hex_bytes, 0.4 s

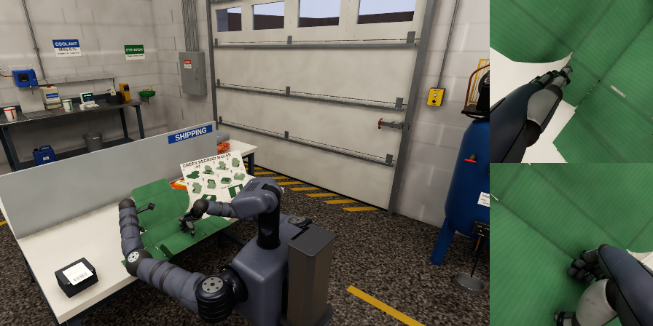R -317 922 1284, -1 100 0, -73 -1 68, 53, tips 15 14 124, 21 80 125, 4 83 125, -13 85 121, -28 87 109. L -521 872 1131, 18 92 -33, 44 -38 -81, 29, tips 56 -104 74, 27 -143 97, 4 -153 101, -17 -145 97, -40 -123 85. Base. Camera 1739, -1 38 92, 100 2 0

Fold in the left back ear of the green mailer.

800800800800800800661800800800800800800800800800800800800800800800926AB68497F784273CB0B800800800800800800800800800800800800800800800800800800
